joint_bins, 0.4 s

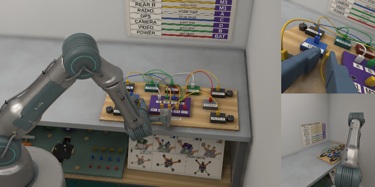R joints 91 40 120 95 66 19, 247 -515 809, 91 -23 -35, -24 -97 3, 18. Torso joints 26. Base. Camera -1012 -236 1964, 74 -16 -65, -24 -97 -3

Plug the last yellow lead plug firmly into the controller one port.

128 129 128 128 128 128 0 128 128 128 128
